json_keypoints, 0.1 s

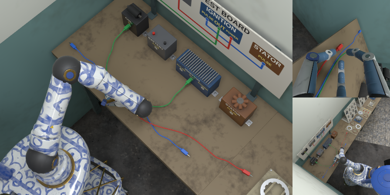R 450 -1 57, 17 80 -57, 91 9 41, 31, tips 0 -24 147, 20 12 147, -20 12 146. Camera 6 -545 1550, 30 24 -92, 53 -85 -5
{"arm": {"points": [429.5, -97.7, 125.2, 427.1, -3.8, 46.3, 473.7, 0.9, 67.1], "thumb": [0.0, -23.7, 146.5], "index": [20.3, 11.9, 146.5], "middle": [-20.4, 12.1, 146.0]}}

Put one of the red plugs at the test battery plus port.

{"arm": {"points": [432.8, -92.0, 112.9, 426.3, 1.7, 34.0, 472.7, 8.4, 54.9], "thumb": [0.0, -23.9, 146.7], "index": [20.0, 12.1, 146.6], "middle": [-20.3, 12.0, 146.1]}}
